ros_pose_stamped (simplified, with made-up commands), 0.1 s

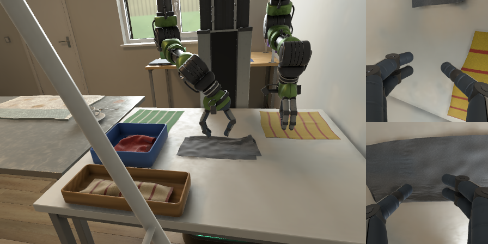R 343 -7 69, 0 1 -100, 1 -100 -1, 43, tips 0 -31 146, 12 30 147, -12 30 146. L 309 223 87, 33 0 -94, -94 -1 -33, 41, tips 0 30 145, 12 -28 147, -12 -28 147. Base. Camera 1071 42 451, -88 -21 -42, -19 98 -7
right_pose: {position: {x: 0.3427, y: -0.0074, z: 0.0688}, orientation: {x: -1.000, y: -0.006, z: 0.002, w: 0.005}}
right_gripper: {position: 0.0435}
right_thumb: {thumb_x: 0.0000, thumb_y: -0.0308, thumb_z: 0.1457}
right_index: {index_x: 0.0115, index_y: 0.0298, index_z: 0.1468}
right_middle: {middle_x: -0.0115, middle_y: 0.0298, middle_z: 0.1464}
left_pose: {position: {x: 0.3093, y: 0.2229, z: 0.0874}, orientation: {x: -0.699, y: 0.695, z: -0.120, w: 0.119}}
left_gripper: {position: 0.0407}
left_thumb: {thumb_x: 0.0000, thumb_y: 0.0296, thumb_z: 0.1451}
left_index: {index_x: 0.0115, index_y: -0.0283, index_z: 0.1465}
left_middle: {middle_x: -0.0115, middle_y: -0.0279, middle_z: 0.1468}
base: {forward: 0.0000, left: 0.0000, turn_left: 0.000}

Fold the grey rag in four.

right_pose: {position: {x: 0.3421, y: -0.0065, z: 0.0503}, orientation: {x: -1.000, y: -0.006, z: 0.001, w: 0.005}}
right_gripper: {position: 0.0442}
right_thumb: {thumb_x: 0.0000, thumb_y: -0.0312, thumb_z: 0.1458}
right_index: {index_x: 0.0115, index_y: 0.0302, index_z: 0.1468}
right_middle: {middle_x: -0.0115, middle_y: 0.0302, middle_z: 0.1464}
left_pose: {position: {x: 0.3091, y: 0.2229, z: 0.0869}, orientation: {x: -0.699, y: 0.695, z: -0.120, w: 0.119}}
left_gripper: {position: 0.0409}
left_thumb: {thumb_x: 0.0000, thumb_y: 0.0297, thumb_z: 0.1451}
left_index: {index_x: 0.0115, index_y: -0.0284, index_z: 0.1464}
left_middle: {middle_x: -0.0115, middle_y: -0.0278, middle_z: 0.1468}
base: {forward: 0.0000, left: -0.0001, turn_left: 0.000}
